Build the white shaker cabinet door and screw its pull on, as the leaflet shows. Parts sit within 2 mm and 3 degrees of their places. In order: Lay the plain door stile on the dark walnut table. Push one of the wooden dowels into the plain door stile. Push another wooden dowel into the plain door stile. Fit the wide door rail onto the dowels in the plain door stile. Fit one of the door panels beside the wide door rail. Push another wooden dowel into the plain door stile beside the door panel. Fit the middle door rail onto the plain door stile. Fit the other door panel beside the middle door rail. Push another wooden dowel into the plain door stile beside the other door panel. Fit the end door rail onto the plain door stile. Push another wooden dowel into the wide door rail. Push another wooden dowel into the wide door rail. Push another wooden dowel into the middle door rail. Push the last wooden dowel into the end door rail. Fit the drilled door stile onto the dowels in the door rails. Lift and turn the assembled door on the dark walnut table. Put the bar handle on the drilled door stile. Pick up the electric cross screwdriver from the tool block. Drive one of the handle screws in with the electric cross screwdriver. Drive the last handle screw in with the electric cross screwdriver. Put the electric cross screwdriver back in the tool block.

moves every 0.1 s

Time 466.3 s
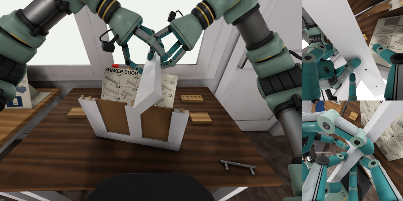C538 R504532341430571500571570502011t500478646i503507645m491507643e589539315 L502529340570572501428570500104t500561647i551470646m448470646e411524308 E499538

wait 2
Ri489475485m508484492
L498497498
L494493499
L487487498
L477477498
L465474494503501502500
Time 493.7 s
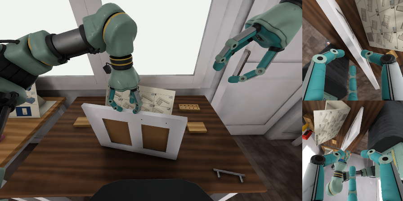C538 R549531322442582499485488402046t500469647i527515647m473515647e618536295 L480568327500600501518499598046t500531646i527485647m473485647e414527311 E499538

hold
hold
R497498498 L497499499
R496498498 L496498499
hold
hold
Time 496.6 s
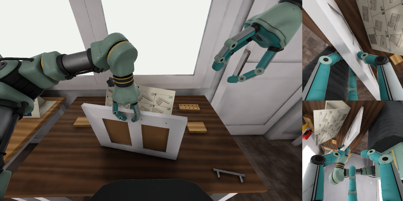C538 R548531322443582499485488402046t500469647i527515647m473515647e618536295 L479581327500600501519500598025t500521648i517489648m482489647e412536313 E499538

Lt500500499i494504499
Li494505499
Li494505499
Li494505499
Li493505498
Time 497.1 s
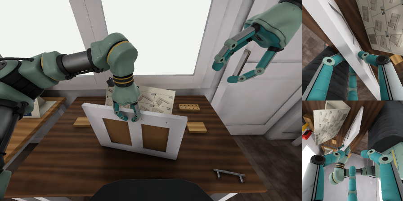C538 R548531322443582499485488402046t500469647i527515647m473515647e618536295 L479581327500600500519500598023t500524647i512492648m482490647e412536313 E499538

Li493505498
Li493506498
Li495505498m501501499
Lt500489495i487510491m512507494
Lt500480491i478515482m522513487
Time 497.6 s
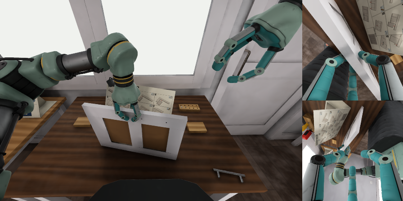C538 R548531322443582499485488402046t500469647i527515647m473515647e618536295 L479581327500600500519500598018t500524647i508493648m485491646e412536313 E499538

Lt500474486i472519474m527515481
Lt500474486i478519479m519513486
Li480519481m517513487
Lt500475487m519513485
Li481519482
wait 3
Li482520482m519514485
hold
hold
Li483521483
hold
hold
L500497498
hold
hold
L499494498i484522483m519515484
L499490498
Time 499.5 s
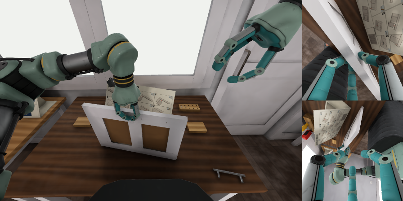C538 R548531322443582499485488402046t500469647i527515647m473515647e618536295 L479581327500600500519500598010t500522646i503494645m492493643e412536313 E499538

L499484499499499500500
L500478499
L500476498i476517479m517514485
L500475498m517512486
L499480498
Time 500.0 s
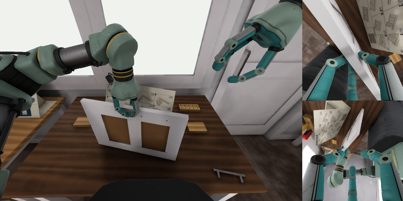C538 R548531322443582499485488402046t500469647i527515647m473515647e618536295 L479576327499600499519501598010t500523647i503494645m493493642e413532312 E499538

hold
Lm518513486
hold
hold
hold
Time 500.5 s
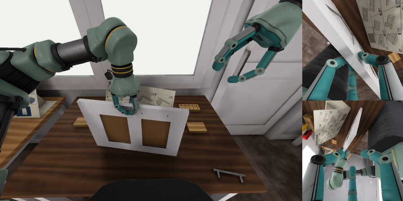C538 R548531322443582499485488402046t500469647i527515647m473515647e618536295 L479574327500600499518501598010t500522647i502493645m492493643e413531311 E499538

hold
hold
hold
L499496498
hold
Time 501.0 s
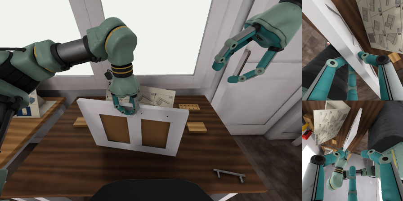C538 R548531322443582499485488402046t500469647i527515647m473515647e618536295 L479574327500600499518501598010t500522647i502493645m492493643e413531311 E499538

hold
hold
hold
hold
hold
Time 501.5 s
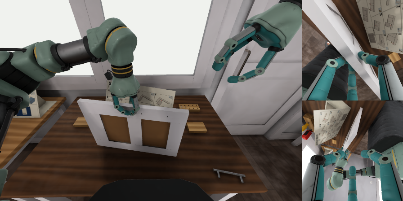C538 R548531322443582499485488402046t500469647i527515647m473515647e618536295 L479574327500600499518501598010t500522647i502493645m492493643e413531311 E499538

hold
hold
hold
hold
hold
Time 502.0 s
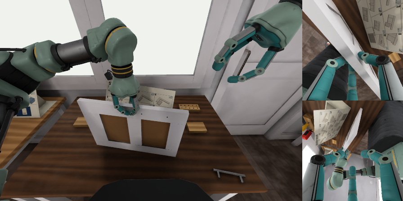C538 R548531322443582499485488402046t500469647i527515647m473515647e618536295 L479574327500600499518501598010t500522647i502493645m492493643e413531311 E499538

E504501
E524504
E555510
E588516
E607520
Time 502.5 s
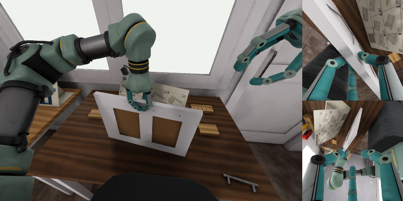C540 R563530313443582508469488406046t500469647i527515647m473515647e627535274 L496573329499600499534501594010t500522647i502493645m492493643e428530325 E509540

L499495498 E606519
E583515
Li479518479m518513486
L499495498500500499500
Li480518479m517513486
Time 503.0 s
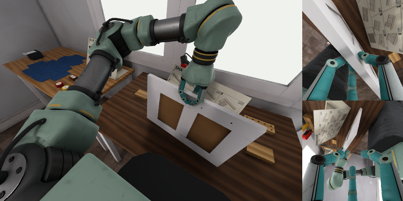C544 R591529283451582530435488425046t500469647i527515647m473515647e635533222 L535572324499600500568501573010t500522647i502493645m492493643e471529346 E532544

hold
Li481518479m516513486
Lm515513485
Li482518479
Li481518480
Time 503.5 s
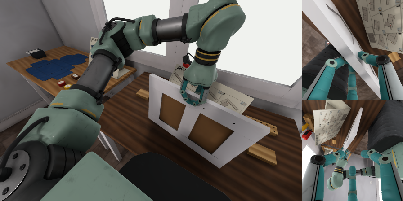C544 R591529282451582530434488426046t500469647i527515647m473515647e635533221 L536572323500600499569501573010t500522647i502493644m491493642e472529347 E532544

Lm516513486
L498494500m517512487
L494492504500502500500i480518480
L489489509501504500500
L480484517500507500500m518513487
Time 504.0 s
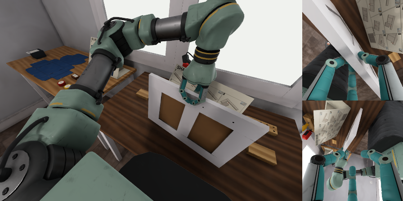C544 R591529282451582530434488426046t500469647i527515647m473515647e635533221 L536572324500600499569501572011t500522647i502493644m491493642e470528347 E532544

L473481523500509500500i479518480
L466478529500511500500
L463478532500513499500
L462480534500514499500
L462482534500514499500
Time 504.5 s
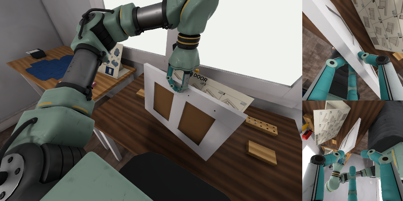C544 R591529282451582530434488426046t500469647i527515647m473515647e635533221 L524565336500600499580501560010t500522647i502493644m492493642e456523347 E532544

L462484534500515500500
L461486534500515500500
L461488535500515500500
L461490535500514499500
L461492535500514499500
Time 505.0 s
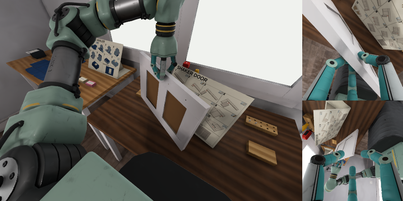C544 R591529282451582530434488426046t500469647i527515647m473515647e636533221 L509562350500600499590501543010t500522647i502493644m492493642e441521344 E532544

L461494535500515499500
L461495535501515500500
L461495535501515500500i478519479m519513486
L461494534501515500500
L462494534500515499500
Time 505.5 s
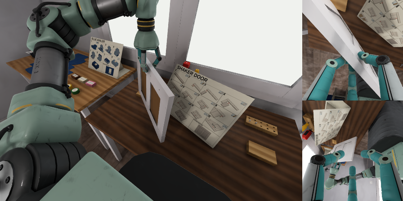C544 R591528282451582530434488426046t500469647i527515647m473515647e636533221 L494562364500600499597500525010t500522647i502493645m492493642e429520341 E532544

L462494534500515499500
L462495534500515499500
L462495535500515500500
L462496534500515500500
L462497534501514500500
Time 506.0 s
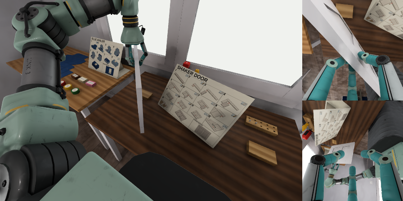C544 R591528282451582530434488426046t500469647i527515647m473515647e636533221 L479562378501600498600499505010t500522647i502493645m492493643e423520338 E532544

L462499534501514499500
L462501534501514499500
L463503534500515499500
L463506533500515500500
L464509532500514500500i477519478
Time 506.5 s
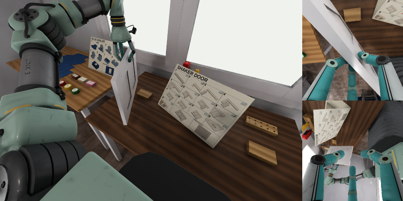C544 R591528282451582530434488426046t500469647i527515647m473515647e636533221 L464565393501600497599498485010t500522647i502493645m492493643e422521338 E532544

L465511531501514500500
L466513530501513500500
L471511525501512500500
L477508519501509500500
L486503511501506499500
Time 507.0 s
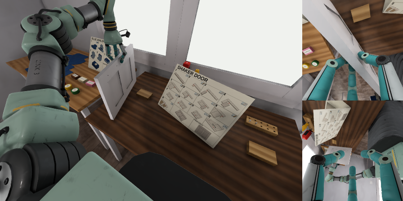C544 R591528282451582530434488426046t500469647i527515647m473515647e636533221 L451572405501600497595498469010t500522647i502493645m491493643e425524340 E532544

hold
Lt500475487i479518479
L500494497500500500500
L500494497
hold
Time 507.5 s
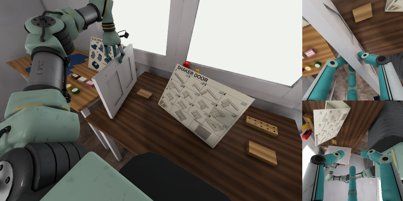C544 R591528282451582530434488426046t500469647i527515647m473515647e636533221 L449573407501600498594498466010t500522647i502493645m491494643e426525341 E532544

hold
hold
hold
hold
L502493495
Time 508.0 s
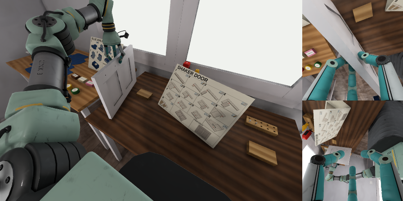C544 R591528282451582530434488426046t500469647i527515647m473515647e636533221 L449573407501600497594498466010t500522647i502493645m491493643e426525341 E532544

L503493495
L503493494
L502493495
hold
hold
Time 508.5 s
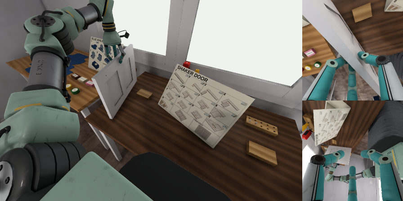C544 R591528282451582530434488426046t500469647i527515647m473515647e636533221 L450573406501600498594498466010t500522647i502493645m491493643e425525341 E532544

hold
hold
hold
hold
hold
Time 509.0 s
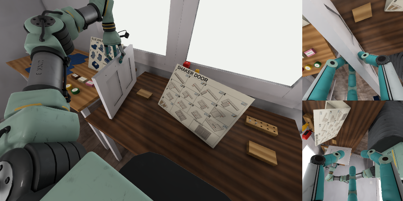C544 R591528282451582530434488426046t500469647i527515647m473515647e636533221 L450573406501600498594498466010t500522647i502493645m491493643e425525341 E532544

hold
hold
hold
hold
hold
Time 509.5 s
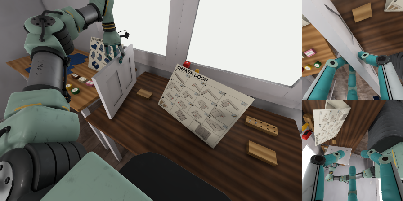C544 R591528282451582530434488426046t500469647i527515647m473515647e636533221 L450573406501600498594498466010t500522647i502493645m491493643e425525341 E532544

hold
hold
hold
hold
hold
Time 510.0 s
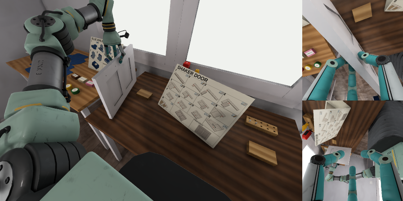C544 R591528282451582530434488426046t500469647i527515647m473515647e636533221 L450573406501600498594498466010t500522647i502493645m491493643e425525341 E532544

Lt500476488i478518478
hold
hold
hold
hold
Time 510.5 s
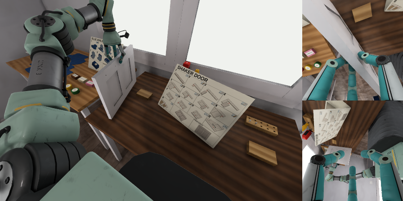C544 R591528282451582530434488426046t500469647i527515647m473515647e636533221 L450573406501600498594498466010t500522647i502493645m491494643e425525341 E532544

hold
hold
hold
hold
hold
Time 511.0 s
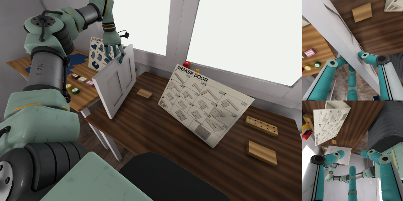C544 R591528282451582530434488426046t500469647i527515647m473515647e636533221 L450573406501600498594498466010t500522647i502493645m491494643e425525341 E532544

hold
hold
hold
hold
hold
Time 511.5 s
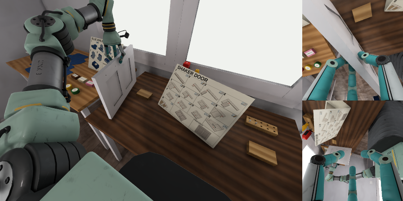C544 R591528282451582530434488426046t500469647i527515647m473515647e636533221 L450573406501600498594498466010t500522647i502493645m491494643e425525341 E532544

L501496497
L501499497499500499500
L500504497
L500507497498500499500
L500508497
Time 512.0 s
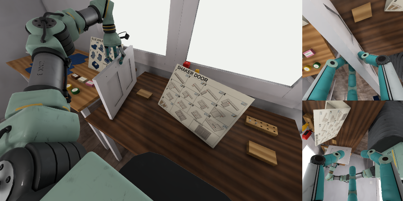C544 R591528282451582530434488426046t500469647i527515647m473515647e636533221 L450574406502600497594497466010t500522647i502493645m491494643e425526341 E532544

L501506497
L501503497
L501501496
Li479518479
hold
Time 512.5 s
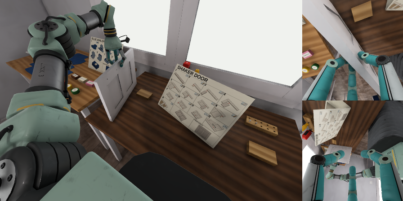C544 R591528282451582530434488426046t500469647i527515647m473515647e636533221 L450578406502600496594497466010t500522647i502493645m491494643e425528342 E532544

L500495497
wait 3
L501496497
L501498497
L501499497
L500500497
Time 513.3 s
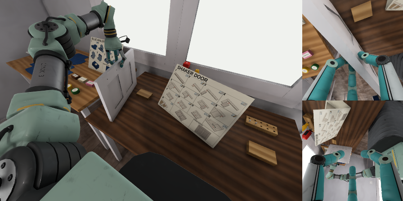C544 R591528282451582530434488426046t500469647i527515647m473515647e636533221 L450579406502600496594497466010t500522647i502493645m492494642e425528342 E532544

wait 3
L499503498t500487495i488510491m510507494
L498503498t500499500i499500500m501500500
Lt500502500i501499500m499499500
Lt500503500i502499500m498499500
Lt500503499i503499499m497499499
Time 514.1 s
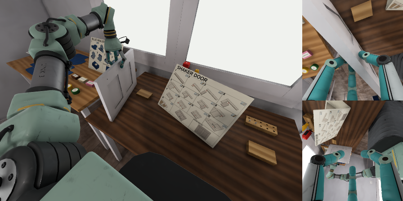C544 R591528282451582530434488426046t500469647i527515647m473515647e636534222 L449580406502600496594496466015t500525647i504492645m490492643e424529343 E532544

Lt500507499i511496500m492496501
Lt500514500i524490501m483491503
Lt500512500i525490501m482491503
Lt500505500i518493501m486493502
hold
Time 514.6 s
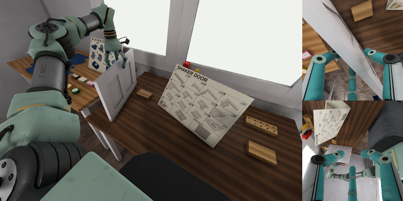C544 R591528282451582530434488426046t500469647i527515647m473515647e636533222 L449580406502600496594496466053t500539647i528482646m472483645e424529342 E532544

L500495498m496498501
L500490498t500499500i502500500
L500481498
L500473498
L500466498
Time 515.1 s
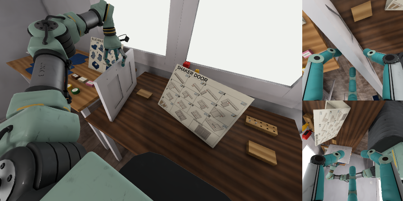C544 R591528282451582530434488426046t500469647i527515647m473515647e636533221 L449576406502600496594496466058t500537647i532482646m468481646e425527342 E532544

L500462498
L501465498
L501471498
L501481498
hold
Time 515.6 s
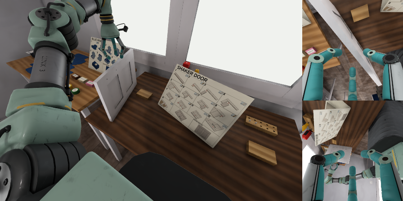C544 R591528282451582530434488426046t500469647i527515647m473515647e636533222 L449564406502600496594496466058t500537647i532482646m468481646e431520342 E532544

hold
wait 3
L499499498
L499500499
L498501499
hold
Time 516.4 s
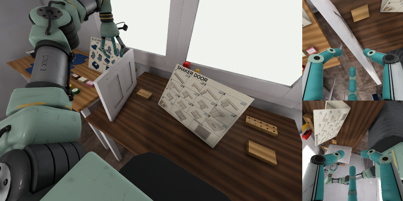C544 R591528282451582530434488426046t500469647i527515647m473515647e636533222 L449564407502600496594496466058t500537647i532482646m468481646e432520342 E532544

hold
hold
hold
Lt500501501i501499501m499499501
Lt500510503i509495503m491495503
Lt500525504i522487504m478487504
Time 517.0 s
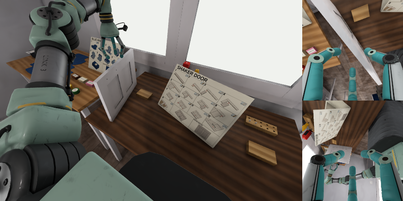C544 R591528282451582530434488426046t500469647i527515647m473515647e636533221 L449564407502600496594496466070t500543649i537479649m463478649e432520342 E532544

Lt500537501i531482501m469482501
Lt500534497i530483497m470483497
Lt500520496
Lt500509497
hold
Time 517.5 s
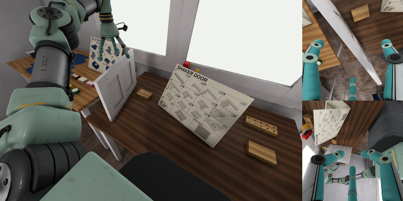C544 R591528282451582530434488426046t500469647i527515647m473515647e636533221 L449564407502600496594496466142t500581647i570460647m430460647e432520342 E532544

hold
L505488491501504500500t500490500i495503500m505503500
L512477483501510500500t500487500i490506500m510506500
L523462468501518500500t500489500i490506500
L533454455501526499500t500492499i491505499m508505499
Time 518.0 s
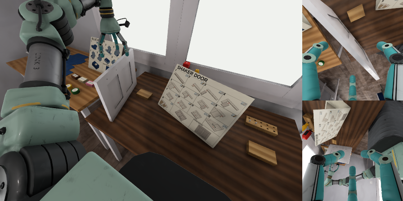C544 R591528282451582530434488426046t500469647i527515647m473515647e636533221 L453557402502600496590497456123t500570647i560465647m439465647e430517340 E532544

L543457441502534499500t500494499i491505499m509505499e482477482
L550467432502539499500t500495500i491505500m509505500
L554482427502543500500t500495500i490506500m510506500
L555496426502544500500t500493500i489506500m510506500
L554514427501543500500t500492500i490506500m510506500
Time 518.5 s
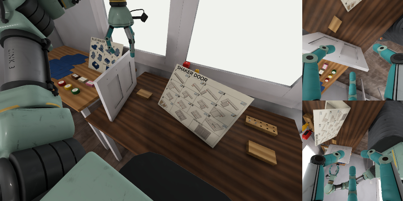C544 R591528282451582530434488426046t500469647i527515647m473515647e636533222 L473548376500600499554499416094t500560647i545474647m454473647e422510333 E532544

L551531431501541500500t500492500i490506498m510506499
L543550440500535500500t500492500i490506494m510506495
L536566451500529499500t500492500i490506491m510506491
L528577461499523499500t500492500i488507488m512507487
L522580469499518499500t500488495i490506492m510506491
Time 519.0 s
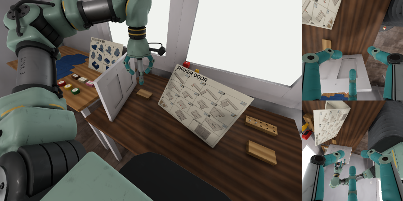C544 R591528282451582530434488426046t500469647i527515647m473515647e636533222 L489569356499600501513501401059t500547646i528484635m471483636e421519338 E532544

L517571476499514499500t500488491i491505495m509505495
L512556482499510499500t500489488i498501498m503502498
L507535488t500488490i497502499m504502499
L503517493500503499500t500491495i498501500
Lt500493498
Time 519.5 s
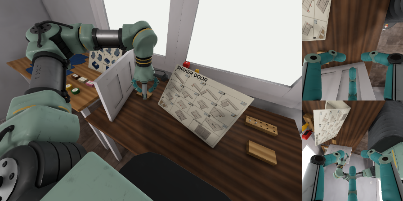C544 R591528282451582530434488426046t500469647i527515647m473515647e636533222 L493587350500600500502500400037t500528633i522487633m478487632e423529342 E532544

Lt500503503i497501499m503502499
Lt500499500i491505495m509505495
Lt500501499i501500500m500500501
Lt500495498i501500501m499499501
Lt500497499i505497503m495497503
